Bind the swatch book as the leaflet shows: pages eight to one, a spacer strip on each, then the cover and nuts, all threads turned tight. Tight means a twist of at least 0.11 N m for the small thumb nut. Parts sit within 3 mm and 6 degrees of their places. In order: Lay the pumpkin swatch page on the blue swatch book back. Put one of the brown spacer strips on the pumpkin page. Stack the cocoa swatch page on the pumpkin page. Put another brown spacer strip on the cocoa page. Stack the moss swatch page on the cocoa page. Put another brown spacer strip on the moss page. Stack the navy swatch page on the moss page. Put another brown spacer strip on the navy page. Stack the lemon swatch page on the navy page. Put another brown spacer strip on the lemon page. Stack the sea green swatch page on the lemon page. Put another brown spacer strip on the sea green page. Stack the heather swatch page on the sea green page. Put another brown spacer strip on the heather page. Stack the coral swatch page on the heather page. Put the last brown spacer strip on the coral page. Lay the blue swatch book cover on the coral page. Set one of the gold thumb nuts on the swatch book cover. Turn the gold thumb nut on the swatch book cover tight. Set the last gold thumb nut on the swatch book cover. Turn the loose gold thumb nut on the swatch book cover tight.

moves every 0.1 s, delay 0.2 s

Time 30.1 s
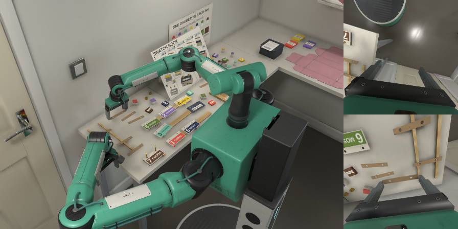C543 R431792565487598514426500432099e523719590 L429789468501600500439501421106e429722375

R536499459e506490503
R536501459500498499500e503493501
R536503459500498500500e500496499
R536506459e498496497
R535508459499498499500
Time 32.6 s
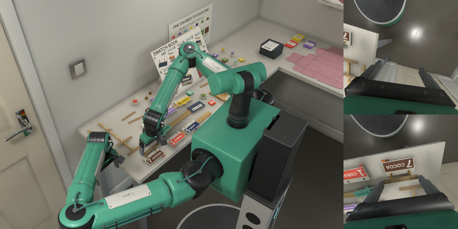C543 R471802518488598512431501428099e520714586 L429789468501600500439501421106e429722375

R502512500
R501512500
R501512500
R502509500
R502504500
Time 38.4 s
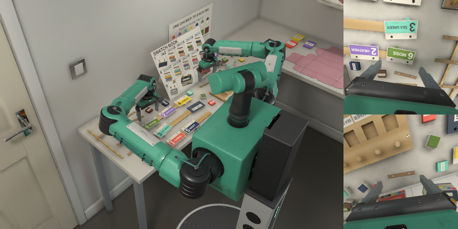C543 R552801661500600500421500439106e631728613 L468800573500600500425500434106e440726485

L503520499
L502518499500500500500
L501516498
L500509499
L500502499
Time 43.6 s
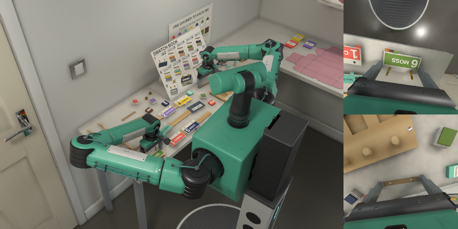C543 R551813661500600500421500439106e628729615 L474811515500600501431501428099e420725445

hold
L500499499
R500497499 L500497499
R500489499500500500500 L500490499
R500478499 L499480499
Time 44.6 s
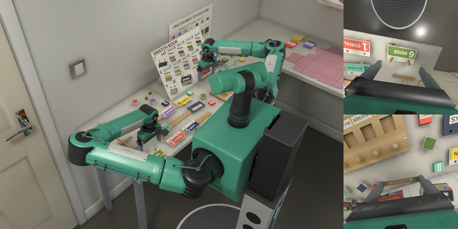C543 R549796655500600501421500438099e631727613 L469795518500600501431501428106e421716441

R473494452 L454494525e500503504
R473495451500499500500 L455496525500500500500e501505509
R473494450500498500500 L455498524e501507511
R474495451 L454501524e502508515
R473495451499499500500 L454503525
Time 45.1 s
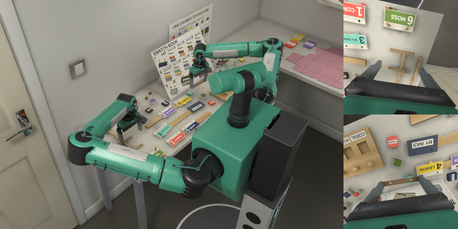C543 R534793630500600501423501436099e625724615 L444793532501600500431501428106e421717443

R474496451499499500500 L455507525
R474497451500498500500 L455509524
R473497451 L456510523
R473498451e459487504 L460510521
R474499452499499501500 L469508516
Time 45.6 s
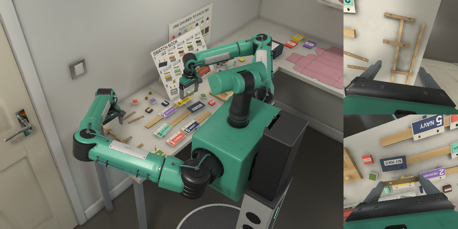C543 R519791603501600501425501434099e609720619 L419796546501600500431501428106e423724454

R474499451499498500500 L479504511
R474500451500498500500 L490502505500499501500
R474501451500498500500e449492496
R474501452e449493493
R473502451500499501500e447495490
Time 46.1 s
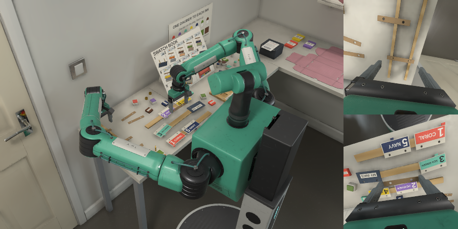C543 R502792574501600501427501432099e583714618 L409799552501600500431501427106e425728461

R474504452500498501500e447498487
R474505452e447501484
R474505452499499500500e448501481
R474505452499499500500e449502478
R474505452500498500500e450504475
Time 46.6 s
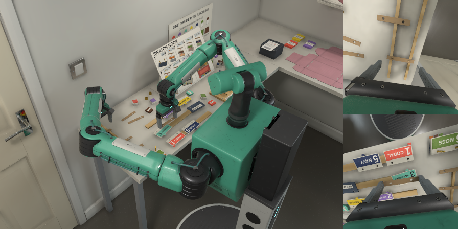C543 R489795551501600500428501430099e554712610 L409799552501600500431501427106e425728460

R474505453e453505473
R475505454500499501500e456505470
R477504456499499501500
R482503466
R488502477500499500500
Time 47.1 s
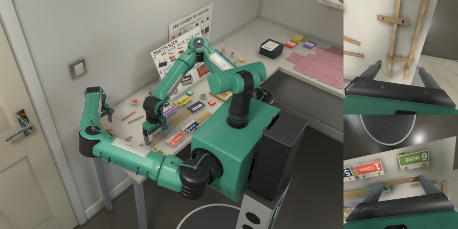C543 R474798523501600500430501429099e529714594 L409799552501600500431501427106e425728460

R495501488
hold
hold
R501499501
hold
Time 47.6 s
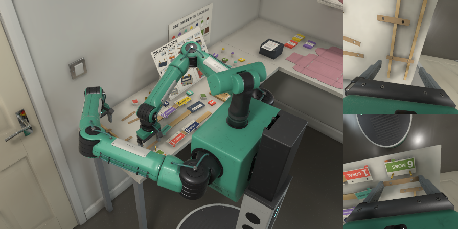C543 R471799519501600500431501428099e523715590 L409799552501600500431501427106e425728460

hold
L501499500
R502500501 L502499501
hold
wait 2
R502500497500499501500
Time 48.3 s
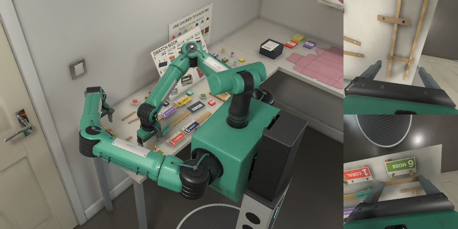C543 R471799519501600500431501428099e523715590 L409799552501600500431501427106e425728461

R503501494
R503501493 L501498499
R502501494
R502502497
R502503499
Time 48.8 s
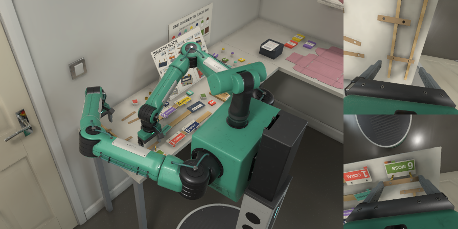C543 R472799517500600500431500427099e522716589 L409799552501600500431501427106e425728461

R501504500
R501506500
R501508499
R501510499
R501511500
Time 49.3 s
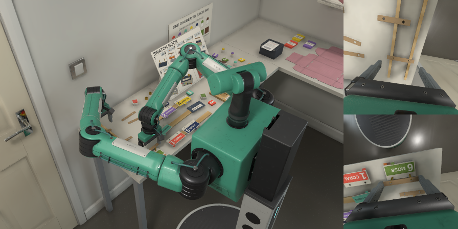C543 R472802517500600500431500427099e522718589 L409799552501600500431501427106e425728461

R501511500
R501510500
R501510500
R501506500
hold
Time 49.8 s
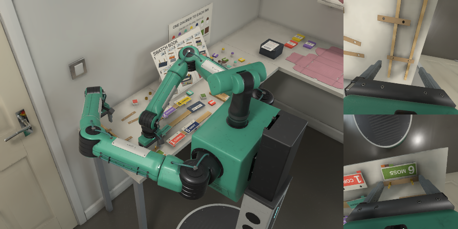C543 R472809517500600500431500427099e520722588 L409799552501600500431501427106e425728461

R501499499
hold
hold
hold
hold
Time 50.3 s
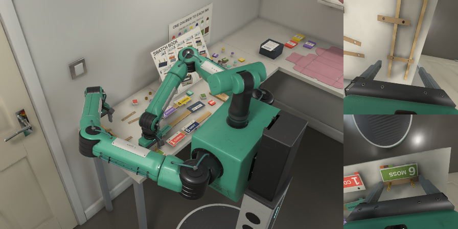C543 R472810516500600500431500427099e520722588 L409799552501600500431501427106e425728461

R501499500500500501507
hold
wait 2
R501494500
R501485500
R501477500500503500500e504486501
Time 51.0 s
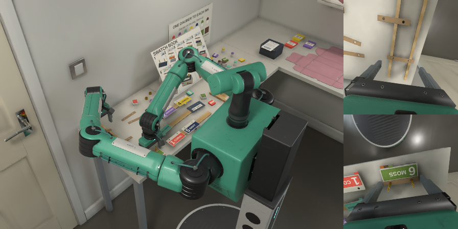C543 R472809516499600500431500427106e521721589 L409799552501600500431501427106e425728461

R501473500500510500500e505483501
R505474504500515500460e508485504
R512480510500517499460e514488511
R518486515500518499468e519490516
R521492519500518500500e522493518
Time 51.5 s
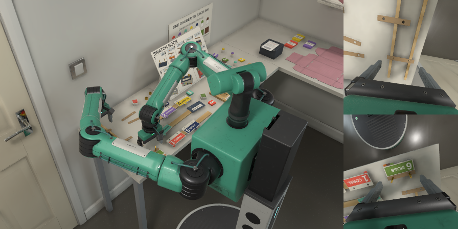C543 R474797518499600500420500440086e525713591 L409799552501600500431501427106e425728461

R522495520500518500500e523494518
R523496520500518500500e524494517
R523496519500518500500
R522497519500518500500
R522497520500518499500
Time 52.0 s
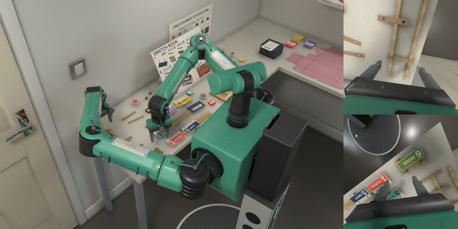C543 R485794528499600500404499471064e538708600 L409799552501600500431501427106e425728461

R523498520500518499500
R523500520500518500500
R522501520500518500500e527498512
R522502520501518499500
R522502519501518499500
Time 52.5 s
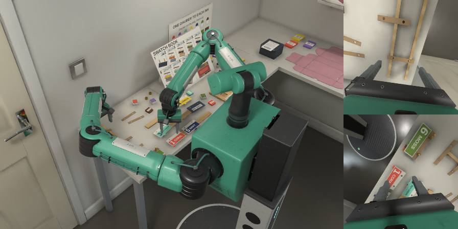C543 R498793541499600499400499509064e554707609 L409799552501600500431501427106e425728461

R522504519500518500500
R522504519500518500500
R523505519500518500500
R522506518500518500500
R521506518500518500500e529504506
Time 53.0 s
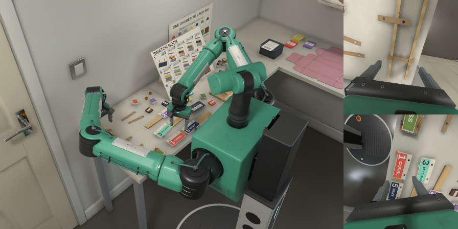C543 R510796552499600500410500543064e571709615 L409799552501600500431501427106e425728461

R521505518501517499500
R518504515501515499500
R513503511500511500500
R508502506500506500500
hold
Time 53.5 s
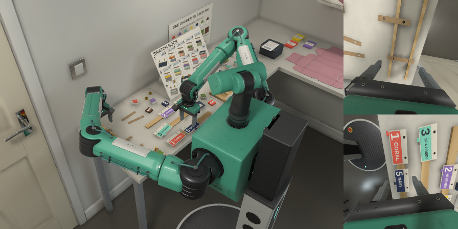C543 R520799561499600500426500567064e586712618 L409799552501600500431501427106e425728461

hold
hold
hold
hold
R500499498
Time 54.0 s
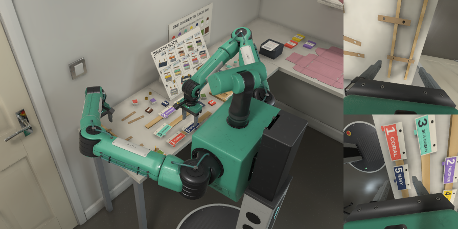C543 R521799562500600500427500568064e587712618 L409799552501600500431501427106e425728461

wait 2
R500499499
hold
R500500499
R500507500500501500500
R499514501
R499518501
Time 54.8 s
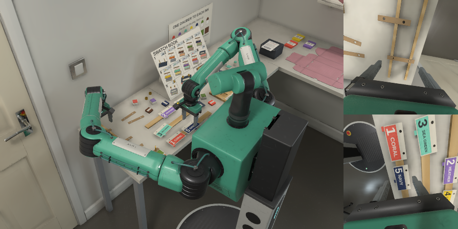C543 R521801562500600500427500569064e587713618 L409799552501600500431501427106e425728461

R500519501
R501518500
R500514499e492505500
R500508499
hold
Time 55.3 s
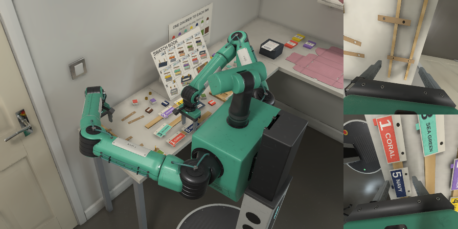C543 R520810562500600500428500569064e583718619 L409799552501600500431501427106e425728461

hold
hold
R500499499500501500485
hold
hold
hold
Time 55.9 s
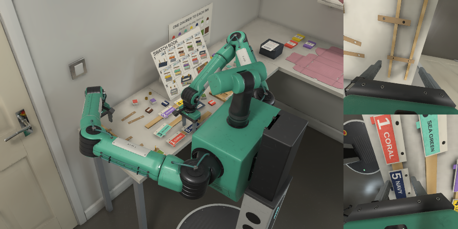C543 R520811562500600500428500570051e583718619 L409799552501600500431501427106e425728461

R501494499
R501486499501499500497
R500475498
R498464496
R491465487
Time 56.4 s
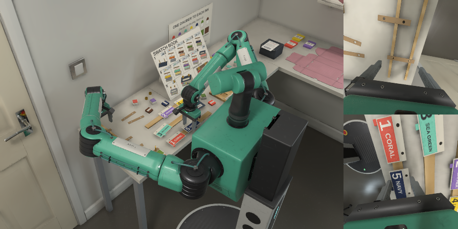C543 R520805562500600500428499569051e585715619 L409799552501600500431501427106e425728461

R481475473e466481491
R474486463e448483487
R471493459e443489484
R471496458e443495481
R472499458e445498479
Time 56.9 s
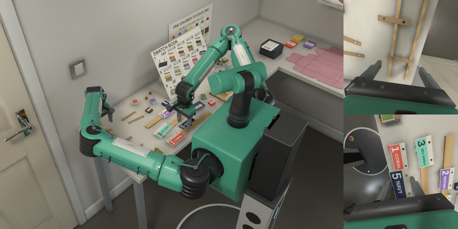C543 R509794548500600501428499569051e566706613 L409799552501600500431501427106e425728461

R473502459e448502477
R472505459e450504474
R473508461e454506473
R474509463e458508472
R478508468e466508476
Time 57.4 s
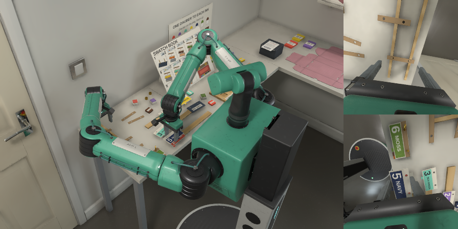C543 R494796525500600501428500569051e537706599 L409799552501600500431501427106e425728461

R484505476
R491502486
hold
hold
L501499500
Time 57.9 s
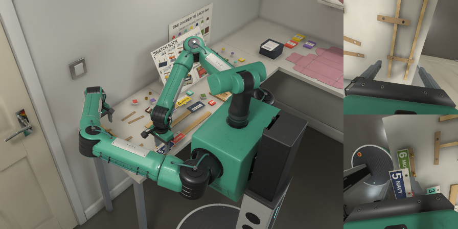C543 R486799514500600501428500569051e526709590 L409799552501600500431501427106e425728461

hold
hold
hold
R502500500
hold
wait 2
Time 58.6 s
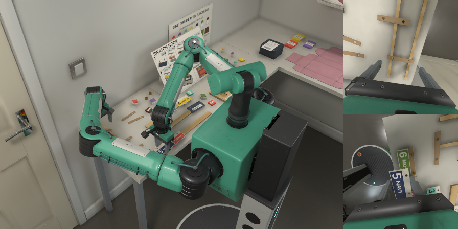C543 R486799515500600500428499569051e526709590 L409799552501600500431501427106e425728461

R492500497
R483500495499501500500
R478500493
R476501493
R480501493
R486500495
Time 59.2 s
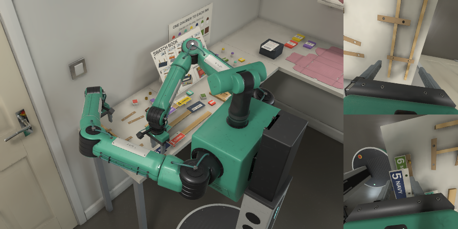C543 R477799512500600499428500570051e521711586 L409799552501600500431501427106e425728461

R493501498499500500500
R499503499 L502500500
R501504500 L502507499500501501500
R501506500 L503515499
R501510500 L503519499
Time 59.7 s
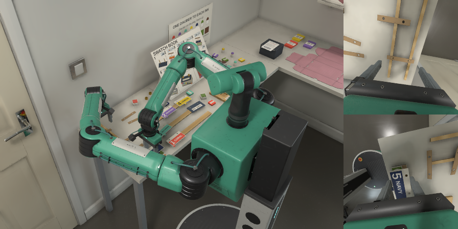C543 R473801511500600499428501570051e519713585 L409801552500600500431500428106e425728461

R501514500 L502520499
R502516499 L501519499
R502515499 L501515500
R501508500 L502509500
R501502500
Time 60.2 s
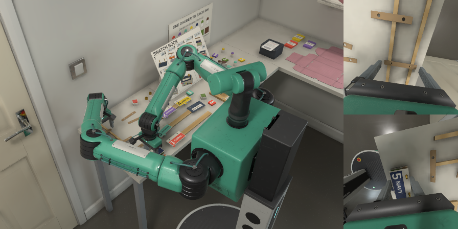C543 R473808511500600499428501570051e517718584 L410810552500600500431500428106e425734462

hold
L501498499
R501499500500500500511 L500498499500500500490
hold
L501499500
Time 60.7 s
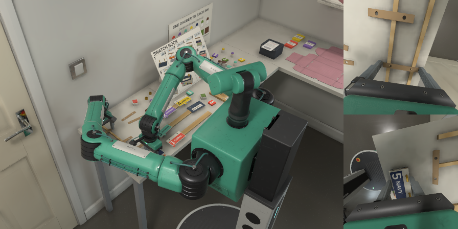C543 R473809511500600499428501570051e517718584 L410812552500600500431500428106e425734461

hold
R501497500e500496499 L502498500
R501489500 L501491500
R502479501500498500540 L501482499
R504469508500492500540 L503472498e500485500
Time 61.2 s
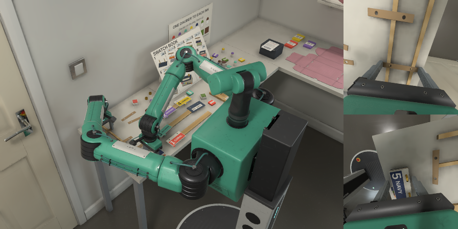C543 R473808511500600499428501570062e518716584 L410811552500600500431500428099e425733462

R507466518500486501540 L506466497
R513475533500483501522 L516469492
R518487545500481500500 L527477487
R519493550500481500500 L535485483
R519494551500481500500e543502532 L539490480
